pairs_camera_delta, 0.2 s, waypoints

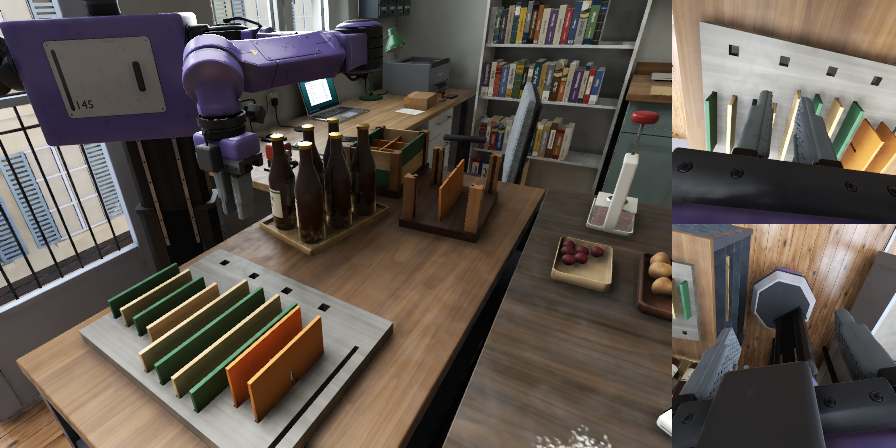R -669 -209 505, 4 87 48, -97 -7 21, 94. L -160 -28 644, 4 87 49, 83 24 -50, 24. Base. Camera 446, -4 -88 -48

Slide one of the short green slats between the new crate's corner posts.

R: position x=+0 y=+0 z=+0 rotation rx=+0.1 ry=+0.0 rz=+0.0 | L: position x=-49 y=+26 z=-25 rotation rx=-0.4 ry=+0.7 rz=+0.6
